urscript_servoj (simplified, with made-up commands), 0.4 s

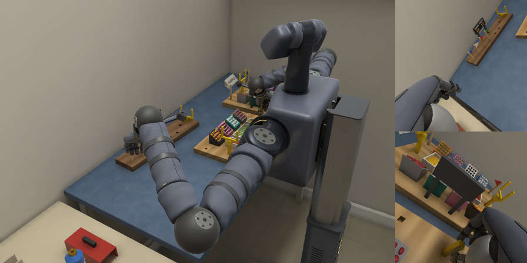R joints 92 88 -117 119 46 -94 132, 358 -528 85, 0 -5 -100, -6 -100 5, 8, tips 15 31 124, 15 64 126, 6 44 72, -10 40 65, -21 39 59. L joints 111 95 -84 130 102 -75 8, 380 329 322, 0 0 -100, -87 50 0, 96, tips 15 9 124, 21 -103 125, 4 -103 125, -12 -104 122, -27 -99 105. Torso joints 749. Base. Camera -245 1009 976, 46 -71 -53, -85 -52 -3
right: servoj([1.6132, 1.5347, -2.0461, 2.0773, 0.8077, -1.6477, 2.2972])
right: rq_move(233)
right: set_thumb([0.015, 0.031, 0.124])
right: set_index([0.015, 0.064, 0.126])
right: set_middle([0.006, 0.044, 0.072])
right: set_ring([-0.010, 0.040, 0.065])
right: set_little([-0.021, 0.039, 0.059])
left: servoj([1.9388, 1.6624, -1.4656, 2.2714, 1.7733, -1.3070, 0.1376])
left: rq_move(0)
left: set_thumb([0.015, 0.009, 0.124])
left: set_index([0.021, -0.103, 0.125])
left: set_middle([0.004, -0.103, 0.125])
left: set_ring([-0.012, -0.104, 0.122])
left: set_little([-0.027, -0.099, 0.105])
set_torso([0.749])
set_base([0.000, 0.000, 0.0000])

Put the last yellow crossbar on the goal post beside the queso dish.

right: servoj([1.6703, 1.5245, -1.9542, 2.1089, 0.8365, -1.7091, 2.1467])
right: rq_move(205)
right: set_thumb([0.015, 0.020, 0.124])
right: set_index([0.015, 0.074, 0.125])
right: set_middle([0.006, 0.044, 0.073])
left: servoj([1.9372, 1.6603, -1.4673, 2.2682, 1.7723, -1.3054, 0.1361])
left: set_thumb([0.015, 0.010, 0.124])
left: set_ring([-0.012, -0.103, 0.121])
left: set_little([-0.027, -0.102, 0.104])
